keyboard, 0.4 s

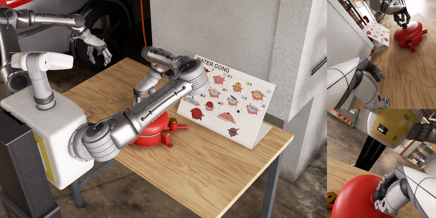R -119 1121 1436, 1 100 0, -89 0 -45, 21, tips 16 32 134, 26 69 135, 7 68 135, -11 45 62. L -364 1095 1787, 0 100 0, -98 0 21, 49, tips 13 -18 134, 25 -84 135, 7 -83 135, -11 -43 71. Base. Camera 1273, -2 62 78, 100 3 0

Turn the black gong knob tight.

R> d1 s1 e47 x15 ring -1 2 -2
